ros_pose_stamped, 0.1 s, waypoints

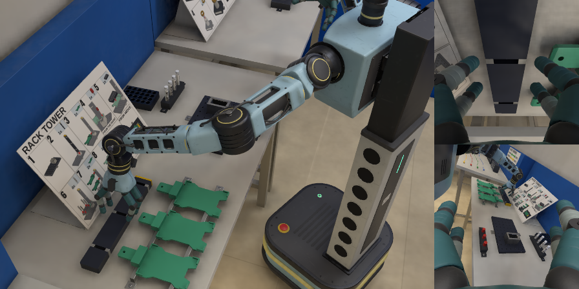R 300 -90 337, -12 99 -9, 89 15 43, 112, tips 19 -66 131, 19 66 131, -19 66 131, -19 -66 131. L 290 742 49, -12 25 -96, -90 -43 0, 63, tips 19 40 131, 19 -39 131, -19 -39 131, -19 39 131. Base. Camera -487 1135 1117, 50 -51 -70, -70 -71 0
right_pose: {position: {x: 0.2995, y: -0.0903, z: 0.3373}, orientation: {x: -0.357, y: -0.647, z: -0.547, w: 0.393}}
right_gripper: {position: 0.1117}
right_thumb: {thumb_x: 0.0186, thumb_y: -0.0658, thumb_z: 0.1312}
right_index: {index_x: 0.0186, index_y: 0.0657, index_z: 0.1312}
right_middle: {middle_x: -0.0186, middle_y: 0.0657, middle_z: 0.1312}
right_ring: {ring_x: -0.0186, ring_y: -0.0657, ring_z: 0.1312}
left_pose: {position: {x: 0.2897, y: 0.7417, z: 0.0493}, orientation: {x: -0.837, y: 0.530, z: 0.117, w: 0.073}}
left_gripper: {position: 0.0630}
left_thumb: {thumb_x: 0.0186, thumb_y: 0.0398, thumb_z: 0.1312}
left_index: {index_x: 0.0186, index_y: -0.0394, index_z: 0.1308}
left_middle: {middle_x: -0.0186, middle_y: -0.0394, middle_z: 0.1308}
left_ring: {ring_x: -0.0186, ring_y: 0.0394, ring_z: 0.1308}
base: {forward: 0.0000, left: 0.0000, turn_left: 0.000}

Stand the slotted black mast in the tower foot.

right_pose: {position: {x: 0.2988, y: -0.0908, z: 0.3375}, orientation: {x: -0.356, y: -0.647, z: -0.548, w: 0.393}}
left_pose: {position: {x: 0.2886, y: 0.7439, z: 0.0252}, orientation: {x: -0.837, y: 0.530, z: 0.117, w: 0.074}}
left_gripper: {position: 0.0632}
left_thumb: {thumb_x: 0.0186, thumb_y: 0.0400, thumb_z: 0.1312}
left_index: {index_x: 0.0186, index_y: -0.0397, index_z: 0.1308}
left_middle: {middle_x: -0.0186, middle_y: -0.0397, middle_z: 0.1308}
left_ring: {ring_x: -0.0186, ring_y: 0.0397, ring_z: 0.1308}
base: {forward: 0.0008, left: 0.0002, turn_left: -0.001}
